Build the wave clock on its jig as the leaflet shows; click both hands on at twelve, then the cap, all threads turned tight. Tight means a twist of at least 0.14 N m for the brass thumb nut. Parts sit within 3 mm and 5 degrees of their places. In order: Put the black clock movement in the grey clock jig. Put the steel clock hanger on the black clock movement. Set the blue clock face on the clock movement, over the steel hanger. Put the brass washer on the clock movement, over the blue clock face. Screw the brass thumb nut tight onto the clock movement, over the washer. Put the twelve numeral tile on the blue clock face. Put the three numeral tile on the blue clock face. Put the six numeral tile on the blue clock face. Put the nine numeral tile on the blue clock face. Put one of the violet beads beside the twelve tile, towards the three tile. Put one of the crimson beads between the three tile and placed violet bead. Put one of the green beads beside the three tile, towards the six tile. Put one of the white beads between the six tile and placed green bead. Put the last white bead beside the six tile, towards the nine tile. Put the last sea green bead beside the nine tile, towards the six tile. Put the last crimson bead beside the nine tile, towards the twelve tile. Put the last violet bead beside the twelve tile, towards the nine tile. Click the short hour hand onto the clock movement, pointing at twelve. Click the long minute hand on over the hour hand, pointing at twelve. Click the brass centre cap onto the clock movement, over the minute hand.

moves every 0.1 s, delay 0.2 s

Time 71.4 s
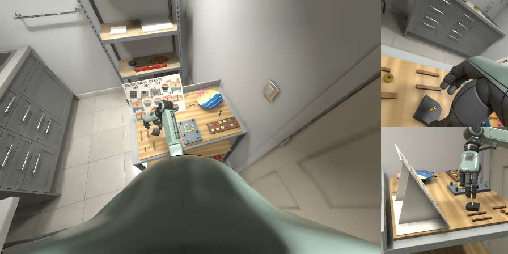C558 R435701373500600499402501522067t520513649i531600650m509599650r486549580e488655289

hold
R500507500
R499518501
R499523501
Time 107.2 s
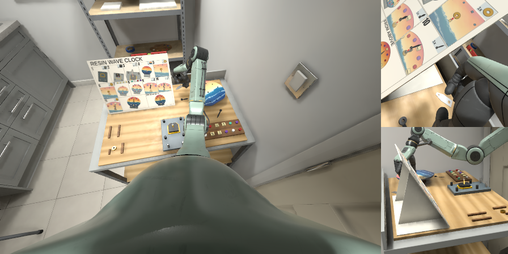C558 R485646423500600499427501568016t522531629i523581630m508552589r486548579e506624326

R490526524502502500500
R494520515
R497509506
hold
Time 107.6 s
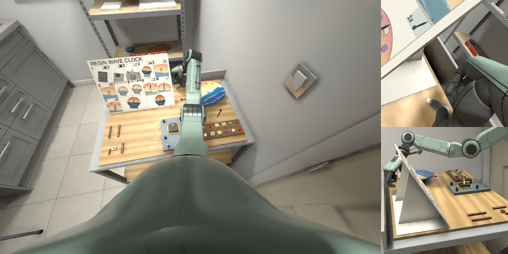C558 R480657435500600498429501570016t522531629i523581630m508552589r486548579e503614333

R500500500
hold
R500507501
R499517501500501500500
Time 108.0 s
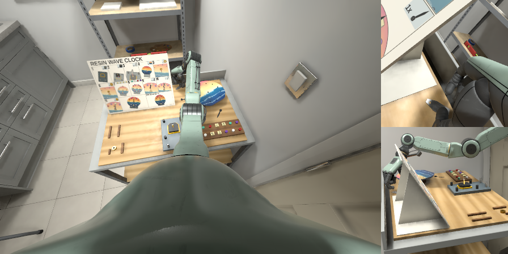C558 R480658436500600500429500570016t522531629i523581630m508552589r486548579e502613333

R499520500
R499517500501501500500
R500510500
hold
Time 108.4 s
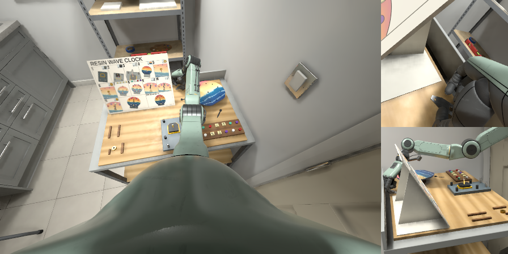C558 R479665436500600500430500571016t522531629i523581630m508552589r486548579e502614333

Ri499500501
Ri499500501
hold
Rt500503500i500498501
Rt500505500i500496501
hold
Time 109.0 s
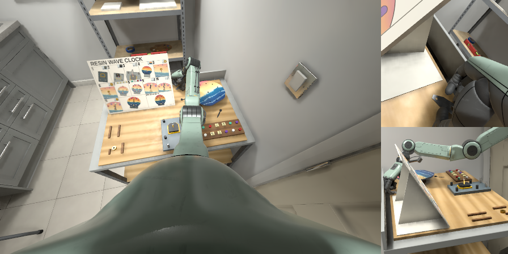C558 R479666436499600501430499571016t522531629i523581630m508552589r486548579e502616332

R501504500499500499500i500495500
R501504499t500502500
Ri500495500
Rt500502500i500496501
